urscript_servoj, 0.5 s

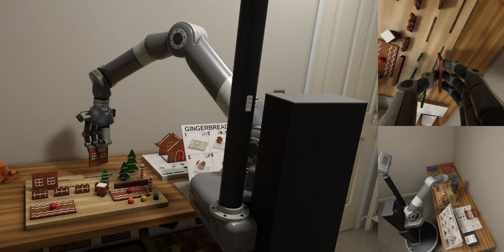R joints -29 43 8 77 -25 64 -7, 629 377 147, 9 5 -99, 88 46 10, 2, tips 0 -15 176, 30 10 178, 0 10 178, -30 10 178. Torso joints 803. Base. Camera -630 497 594, 90 -36 -26, -35 -93 7
servoj([-0.5025, 0.7574, 0.1400, 1.3385, -0.4362, 1.1130, -0.1145])
rq_move(252)
set_thumb([0.000, -0.015, 0.176])
set_index([0.030, 0.010, 0.178])
set_middle([0.000, 0.010, 0.178])
set_ring([-0.030, 0.010, 0.178])
set_torso([0.803])
set_base([0.000, 0.000, 0.0000])

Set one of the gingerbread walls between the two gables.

servoj([-0.1838, 0.7972, 0.2725, 1.2301, -0.4932, 1.2368, -0.9169])
rq_move(255)
set_thumb([0.000, -0.004, 0.171])
set_index([0.030, 0.004, 0.176])
set_middle([0.000, 0.003, 0.175])
set_ring([-0.030, 0.006, 0.176])
set_base([0.000, 0.000, 0.0003])
